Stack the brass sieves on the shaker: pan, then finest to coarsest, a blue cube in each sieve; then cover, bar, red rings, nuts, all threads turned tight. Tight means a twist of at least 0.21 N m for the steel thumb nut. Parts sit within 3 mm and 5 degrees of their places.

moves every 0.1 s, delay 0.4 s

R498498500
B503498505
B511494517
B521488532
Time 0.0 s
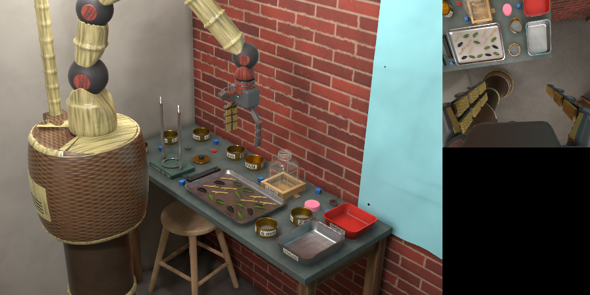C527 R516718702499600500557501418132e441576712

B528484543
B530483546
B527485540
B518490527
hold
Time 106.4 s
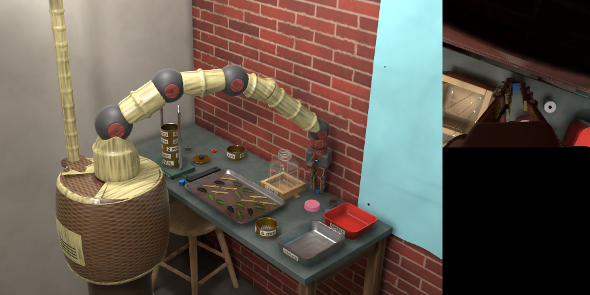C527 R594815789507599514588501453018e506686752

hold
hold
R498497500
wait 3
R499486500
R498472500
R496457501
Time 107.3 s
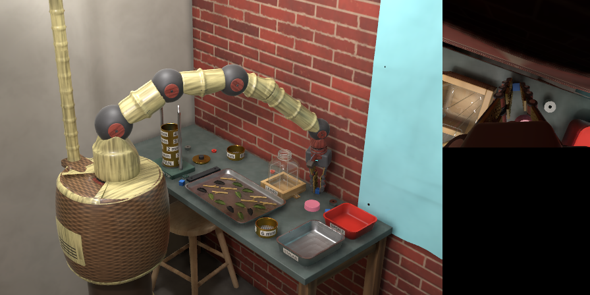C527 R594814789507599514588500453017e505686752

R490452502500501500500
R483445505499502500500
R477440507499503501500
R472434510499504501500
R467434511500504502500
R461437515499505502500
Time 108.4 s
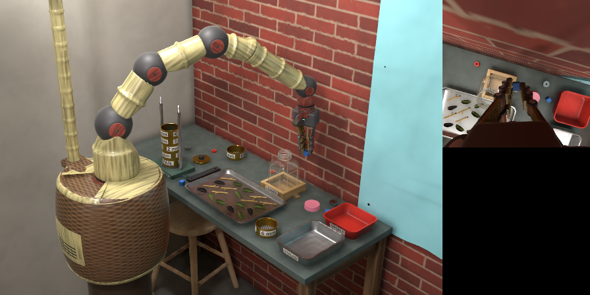C527 R576768795508599513584500446017e482645752

R435493537500505502500
R435497539500505501500
R435500539500505501500
R435501539500504501500
R436501538500504502500
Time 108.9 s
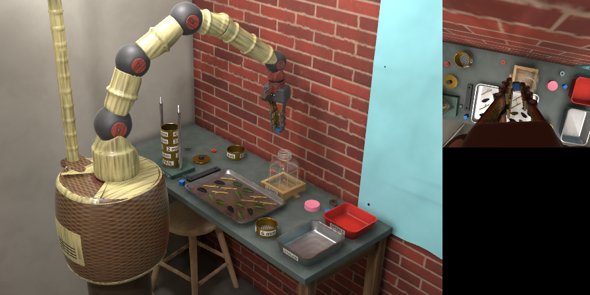C527 R547754810509599511579500438017e461630756

R436502538500504502500
R436502538500505502500
R436502538500505501500
R436502537500504501500
R437502537500504501500
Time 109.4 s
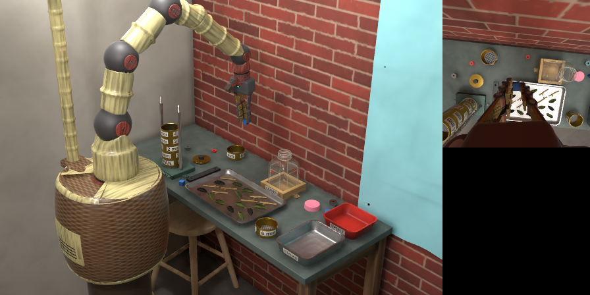C527 R515754830509599509574499432017e446625763

R437502535501504501500
R437502531501504502500
R440502520500504502500
R446502506
R453504489
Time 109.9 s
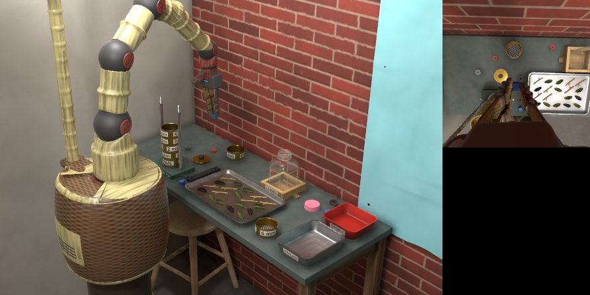C527 R483756849509599507568499427017e433625771

R459504476501501501500
R462504469
R465504469
R473508477
R483511485
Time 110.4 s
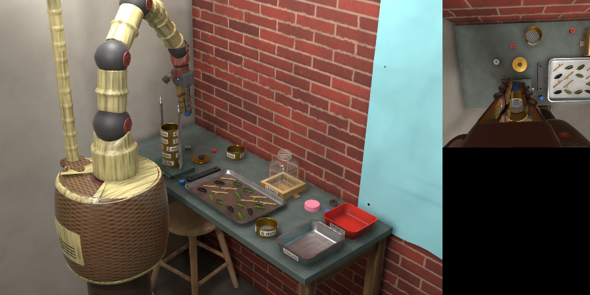C527 R456758853509599506564499424017e422622770

R492509493
hold
hold
hold
hold
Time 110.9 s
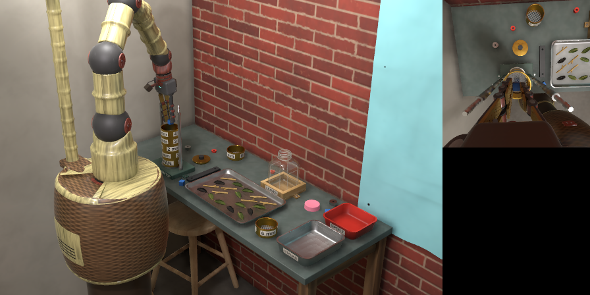C527 R442763842509599507564500423017e417620765

hold
hold
R501499498
hold
hold
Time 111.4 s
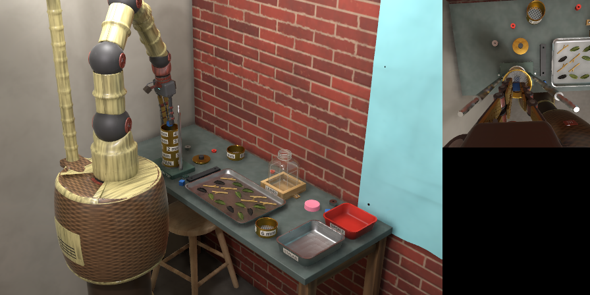C527 R442763842508599506564500423017e417620765

R500498498
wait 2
R500505498
R500511498
R501515498
R501514500
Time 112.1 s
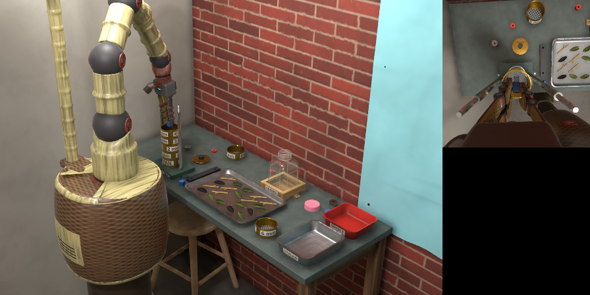C527 R442763842508599506564500423017e417620764

R500513499
R500510498
R500505498
hold
hold
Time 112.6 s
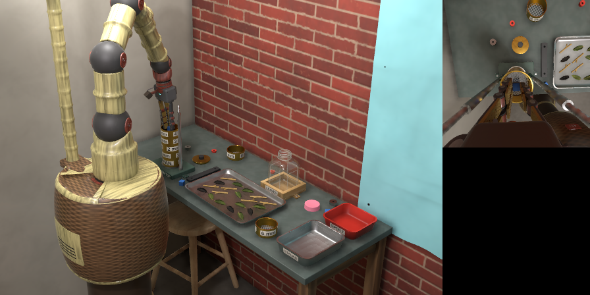C527 R443771842508599506564499423017e419623769

R500498499
hold
R500498499500500500510
R500498499500500500509
hold
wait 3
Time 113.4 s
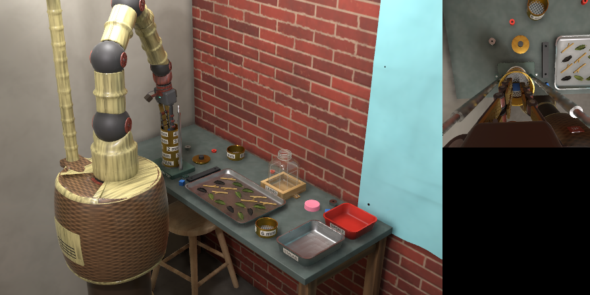C527 R443772842508599506564500423017e419624770

hold
hold
R500487498
R500472498
R500452499
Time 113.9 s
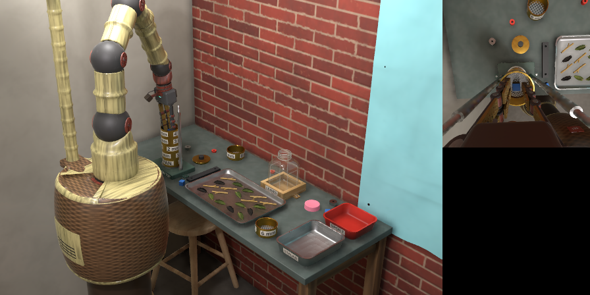C527 R443772842508599506564500423027e419624770

R500439498
R500430498
R502428497500499500540
R511434488499497500540
R522446475498495500540
R535471459498492500540
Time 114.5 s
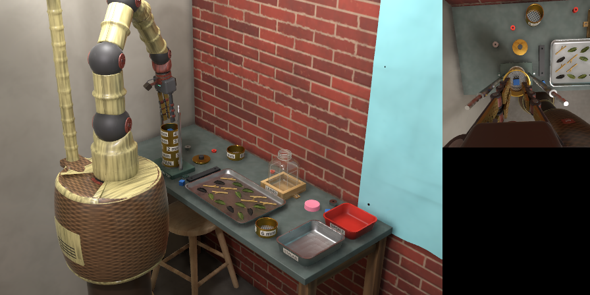C527 R443753841508599507564500423027e415615756

R544494450498490500540
R547512445498489500540
R546518445497489500540
R544523445497489500540
R542526445497489499540
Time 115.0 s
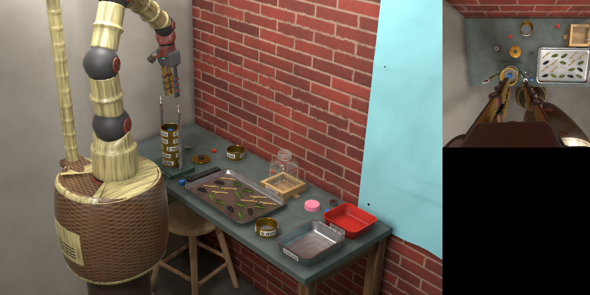C527 R450728833508599507569500428035e413609741

R541530445498489499533
R540531446498489499500
R539533446498489500500
R539534446497489499500
R538536446497489499500
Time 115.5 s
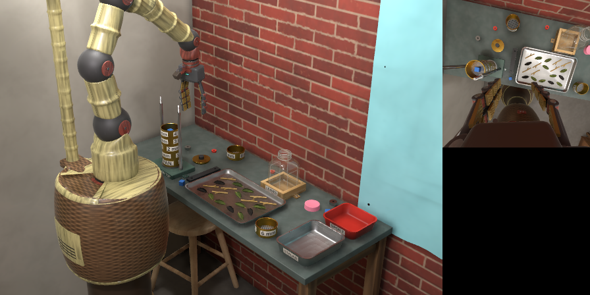C527 R475739804505600505583499444082e417610734

R538536447498489499500
R537537447498489499500
R537536447498489499500
R537536446497489499500
R537536446498489499500
